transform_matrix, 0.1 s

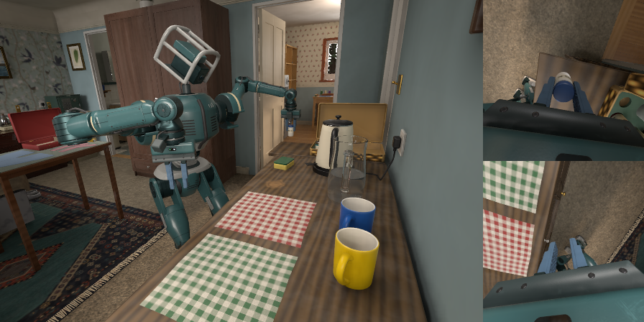R 462 -290 133, 1 0 -100, -57 -82 -1, 25. L 113 639 95, -6 11 -99, 91 42 -1, 33. Base. Camera 1073 -568 413, -73 61 -32, 65 76 -4
right matrix: 0.821 -0.571 0.014 0.462 -0.571 -0.821 -0.001 -0.290 0.012 -0.008 -1.000 0.133; gripper: 0.025
left matrix: -0.413 0.909 -0.058 0.113 0.902 0.417 0.114 0.639 0.128 -0.006 -0.992 0.095; gripper: 0.033
base: 0.000 0.000 0.000

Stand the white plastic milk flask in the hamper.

right matrix: 0.821 -0.571 0.013 0.462 -0.571 -0.821 -0.001 -0.290 0.012 -0.007 -1.000 0.132
left matrix: -0.412 0.909 -0.062 0.152 0.902 0.416 0.111 0.634 0.127 -0.010 -0.992 0.110; gripper: 0.030
